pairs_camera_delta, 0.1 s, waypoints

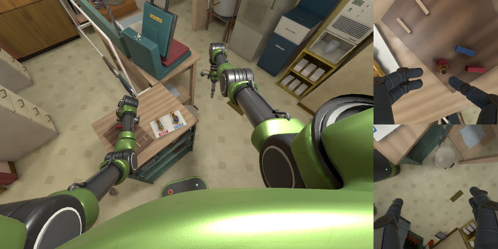R 164 -256 961, -1 35 94, -3 -94 34, 126, tips 0 -75 146, 12 74 147, -12 74 147. L -377 -12 976, 1 44 90, -100 3 -1, 43, tips 0 31 129, 12 -30 131, -12 -30 131. Base. Camera 956, 0 -44 -90

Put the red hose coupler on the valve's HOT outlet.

R: position x=+1 y=+0 z=+0 | L: position x=-19 y=+7 z=+10 rotation rx=+0.5 ry=-1.1 rz=-0.9 grip=+1 thumb thumb_x=+0 thumb_y=+0 thumb_z=+0 index index_x=+0 index_y=+0 index_z=+0 middle middle_x=+0 middle_y=-1 middle_z=+0 | base forward=+0 left=+0 turn_left=+0.0
